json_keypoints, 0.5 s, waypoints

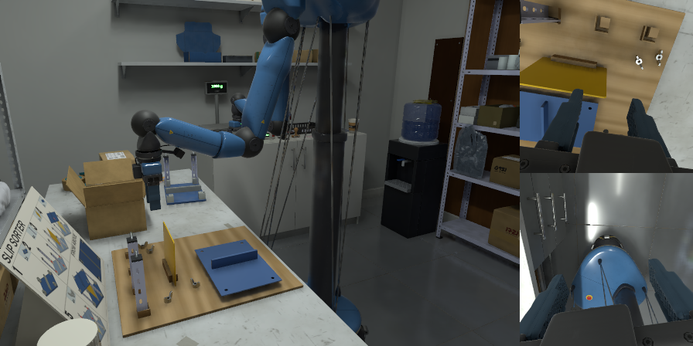R 260 -443 187, 0 0 -100, -78 -62 0, 94. L 447 433 203, 0 -1 -100, 42 -91 1, 53. Base. Camera 134 1400 573, 1 -96 -28, -100 -1 0
{"right": {"points": [259.9, -442.5, 307.3, 304.5, -407.2, 187.2, 215.3, -478.1, 187.3]}, "left": {"points": [447.9, 434.1, 322.9, 462.9, 400.1, 203.1, 431.9, 466.3, 202.7]}, "base": [0.0, 0.0, 0.000]}

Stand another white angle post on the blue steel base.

{"right": {"points": [259.8, -442.0, 307.5, 304.4, -406.8, 187.4, 215.2, -477.7, 187.6]}, "left": {"points": [463.9, 575.7, 325.5, 479.1, 542.6, 205.4, 448.1, 608.8, 205.5]}, "base": [-0.1, 0.2, 0.000]}
